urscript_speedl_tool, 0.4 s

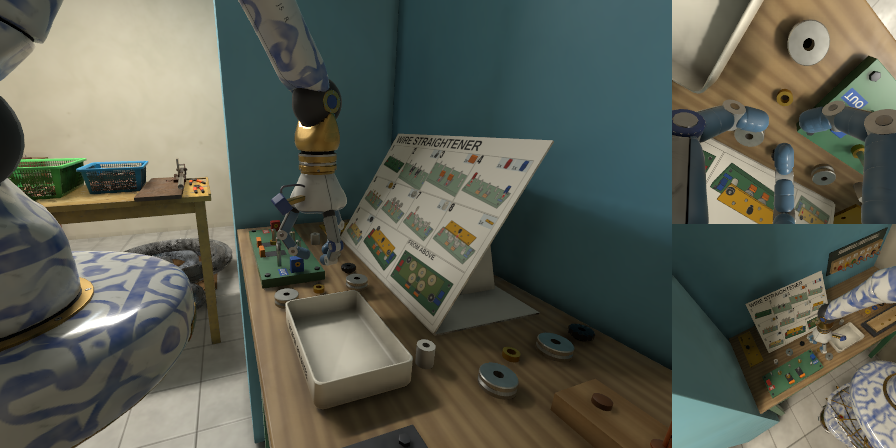R -28 217 510, 0 100 1, -47 -1 88, 30, tips 0 -23 133, 20 12 133, -20 12 132. Base. Camera 280, 0 29 96, 100 -1 0

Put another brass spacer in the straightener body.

speedl(in_tool([-0.001, -0.003, 0.019, 0.00, 0.00, -0.04]), a=5)
rq_move(201)
set_thumb([0.000, 0.000, 0.000])
set_index([0.000, 0.000, 0.000])
set_middle([0.000, 0.000, 0.000])
set_base([0.000, 0.000, 0.000])
